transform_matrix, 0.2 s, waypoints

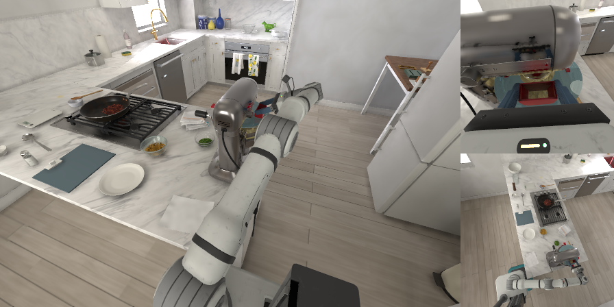R 96 -727 287, 89 -1 -46, -2 -100 0, 70. Base. Head -70 42. Camera -48 71 731, 25 -70 -67, -94 -34 0
matrix: 0.460 -0.016 0.888 0.096 -0.010 -1.000 -0.013 -0.727 0.888 -0.003 -0.460 0.287; gripper: 0.070
base: 0.000 0.000 0.000
head: -1.223 0.734

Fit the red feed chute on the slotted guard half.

matrix: 0.539 -0.016 0.842 0.099 -0.006 -1.000 -0.016 -0.727 0.842 0.003 -0.539 0.285; gripper: 0.061
head: -1.220 0.734
